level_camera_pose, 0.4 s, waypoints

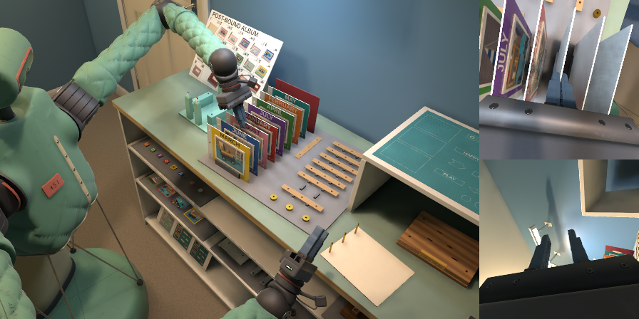R 203 774 592, 55 -57 61, 44 82 38, 31. L 19 789 1050, 31 91 -28, -68 0 -74, 1. Base. Camera 1758, 1 67 74, 100 -1 0
R551693398555443561544582538031 L505697513531591472432500426001 B500500500

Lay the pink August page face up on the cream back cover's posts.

L507660511530591470432498426001
